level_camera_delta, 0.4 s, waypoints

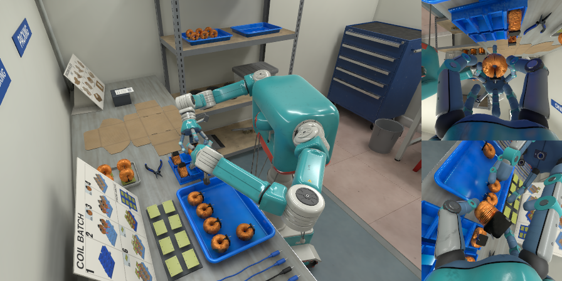R -78 641 831, 19 62 -76, -97 -1 -25, 55, tips 0 -36 123, 98 0 107, 0 33 123, -98 0 107. L -58 619 780, -20 53 83, -62 59 -52, 68, tips 0 41 123, 41 0 123, 0 -41 123, -41 0 123. Base. Camera 1604, -1 58 81, 100 2 0

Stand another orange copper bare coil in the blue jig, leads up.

R485507534513534494485t500524491i501500500m500467485r499500499 L541519436473536513501t500500500i500500500m500500500r500500500 B500500500
